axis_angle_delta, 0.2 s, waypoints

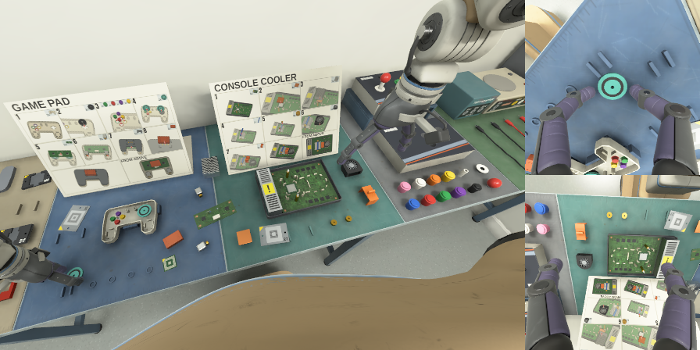R 307 -325 270, 0 0 -100, 0 100 0, 126, tips 0 -74 146, 0 74 147. L 292 454 21, -1 0 -100, 62 79 -1, 44, tips 0 31 146, 0 -30 146. Base. Camera 84 -17 627, 53 -14 -84, -25 -97 0

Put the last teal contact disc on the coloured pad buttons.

right position: 0.0 0.0 0.0
left position: 0.0 0.0 -0.4; rotation: -0.26 -0.94 0.23 0.2; gripper: 4.5; thumb: 0.0 0.0 0.0; index: 0.0 -0.1 0.0
base: 0.0 0.0 0.0
